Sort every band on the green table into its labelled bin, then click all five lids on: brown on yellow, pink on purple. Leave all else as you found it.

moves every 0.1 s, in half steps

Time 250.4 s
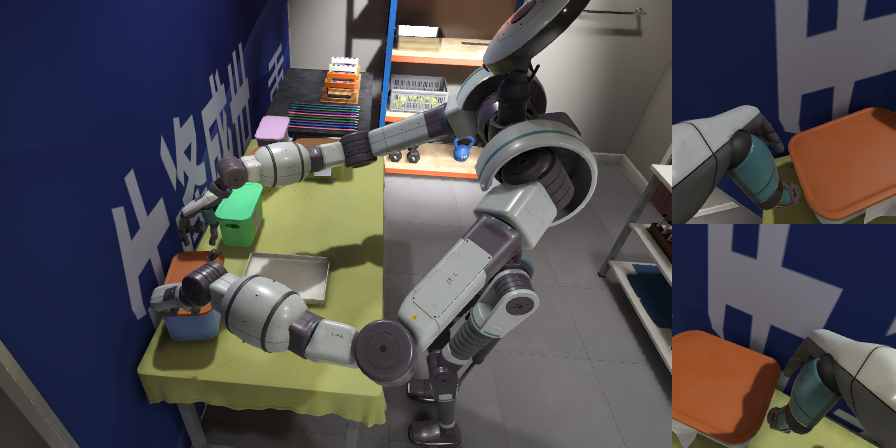C539 R396736519500595469400498493038t523518653i522598654m508554593e525690587 L400738444497595530600502505038t522482653i521402655m508446593e530683375

hold
Rt499500500 L500500500
R500500500
R501498496 L499498504
R504502474499500502500 L498504530
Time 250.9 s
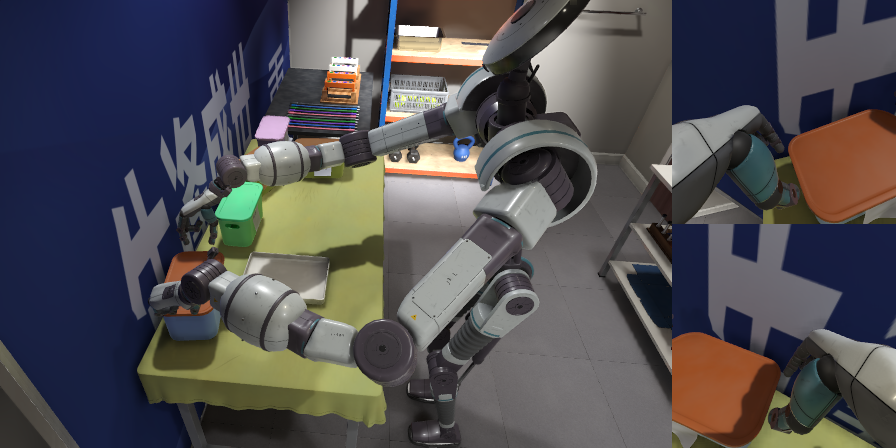C539 R396736518500595469400498494038t522518653i522598654m508554593e525689587 L400737445497595530600502505038t522482653i521402655m508446593e530682375

R505510447 L496510557498502501500
R505520434e493508467 L498520569
R501524442500502500500e493506467 L495524559
R500524463e498506476 L497526536
R502524483 L500524516
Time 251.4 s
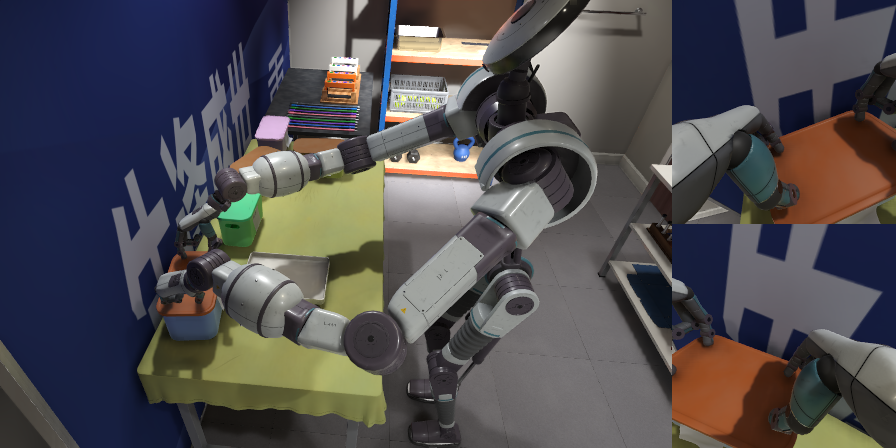C539 R396740505499595469400497494038t521518653i522598654m508554593e524691580 L399741458497595530600502504038t521482653i521402655m508446593e526686383

R503524495 L501524504
R501530498 L501528504t500501500
R498530499t501498501 L499528502
R496528499 L496526501t501503501
R496512501t502496501 L496512499t501504501
